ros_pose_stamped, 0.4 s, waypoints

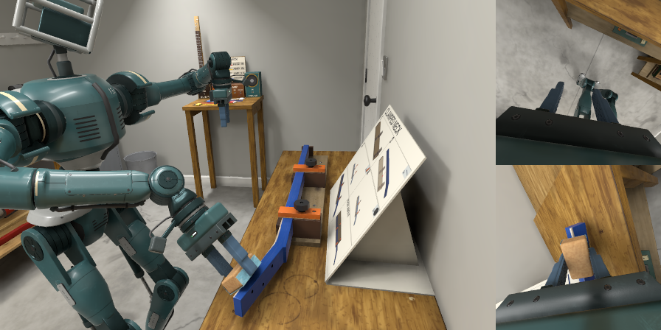R 653 -277 948, 70 -8 -71, -70 8 -71, 39. L 335 353 1062, -1 0 -100, 27 -96 0, 53. Base. Camera 874 -725 1338, -37 86 -35, 93 37 -7
right_pose: {position: {x: 0.6531, y: -0.2768, z: 0.9485}, orientation: {x: -0.616, y: 0.689, z: -0.287, w: 0.252}}
right_gripper: {position: 0.0388}
left_pose: {position: {x: 0.3355, y: 0.3533, z: 1.0621}, orientation: {x: 0.991, y: 0.136, z: -0.004, w: 0.000}}
left_gripper: {position: 0.0534}
base: {forward: 0.0000, left: 0.0000, turn_left: 0.000}

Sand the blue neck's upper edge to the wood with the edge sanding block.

right_pose: {position: {x: 0.6530, y: -0.3036, z: 0.9431}, orientation: {x: -0.617, y: 0.689, z: -0.285, w: 0.252}}
right_gripper: {position: 0.0000}
left_pose: {position: {x: 0.3368, y: 0.3526, z: 1.0618}, orientation: {x: 0.991, y: 0.136, z: -0.005, w: 0.000}}
base: {forward: 0.0000, left: 0.0002, turn_left: 0.001}
